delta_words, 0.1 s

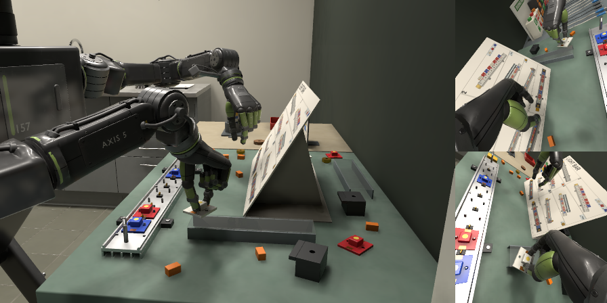R -51 289 656, 0 100 -1, 60 1 80, 7, tips 15 32 124, 16 62 125, 6 45 63, -10 42 57, -22 42 51. L 29 233 947, 0 100 -1, -49 0 87, 15, tips 15 -26 125, 15 -68 125, 7 -43 74, -10 -40 66, -22 -39 60. Base. Camera 368, 0 28 96, 100 0 0

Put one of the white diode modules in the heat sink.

R left 24 up 3 away 48 ccw 8 close 7t504532486i505469485m500500500r500500500l501499501 L right 0t500500500i500501500m500500500r500500500l500500500 B500500500
